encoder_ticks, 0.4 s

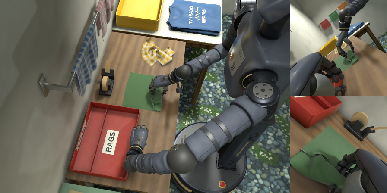R joints -7 19 -37 108 -18 -59 47, 402 -109 801, 6 0 -100, 100 2 6, 34, tips 15 23 124, 21 73 126, 4 72 126, -12 68 122, -28 69 109. L joints 75 41 -137 68 16 61 37, 450 191 871, -5 -49 -87, 9 86 -50, 11, tips 15 -34 124, 21 -60 125, 4 -60 125, -12 -60 121, -28 -63 110. Torso joints 825. Base. Camera 427 765 2099, 3 -54 -84, -99 -10 3
1964,2268,1627,3272,1847,1374,2582,34,15,23,124,21,73,126,4,72,126,-12,68,122,-28,69,109,2900,2513,492,2817,2224,2737,2466,11,15,-34,124,21,-60,125,4,-60,125,-12,-60,121,-28,-63,110,825,0,0,2048

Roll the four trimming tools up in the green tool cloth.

1965,2268,1627,3270,1848,1374,2581,15,15,31,123,21,67,125,4,69,125,-12,65,122,-28,68,109,2900,2512,492,2815,2225,2738,2467,11,15,-34,125,21,-59,126,4,-59,125,-12,-60,121,-28,-63,110,825,0,0,2048
